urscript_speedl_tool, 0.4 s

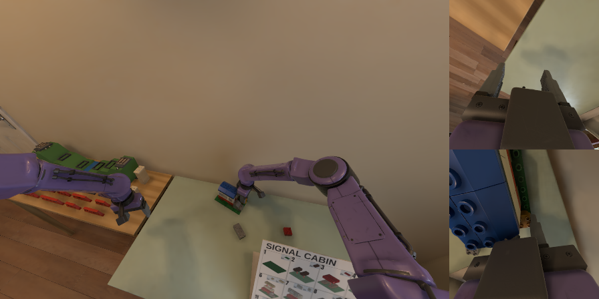R 106 731 443, 0 100 1, 56 -1 83, 25. L -370 627 301, 0 100 0, 98 0 20, 73. Base. Camera 769, 0 65 76, 100 0 0

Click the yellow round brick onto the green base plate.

speedl(in_tool([0.000, 0.000, 0.000, 0.00, 0.00, 0.00]), a=5) # right
rq_move(148) # right
speedl(in_tool([0.000, 0.000, 0.000, 0.00, 0.00, 0.00]), a=5) # left
rq_move(56) # left
set_base([0.000, 0.000, 0.000])
